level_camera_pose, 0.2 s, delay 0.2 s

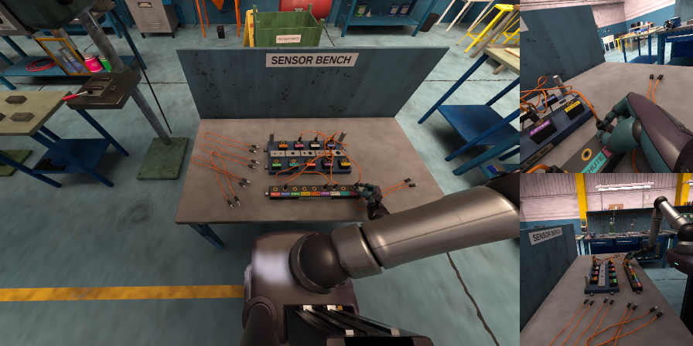R 445 703 375, -36 61 71, 86 -8 51, 1, tips 17 35 124, 16 58 126, 7 45 63, -10 43 56, -21 42 51. Base. Head 0 57. Camera 763, 0 84 54, 100 0 0
R611676344464561571586492551001t500500500i500500500m500500500r500500500l500500500 B500500500 E500500

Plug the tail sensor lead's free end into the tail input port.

R610679343469560573585483550000t499527489i506472486
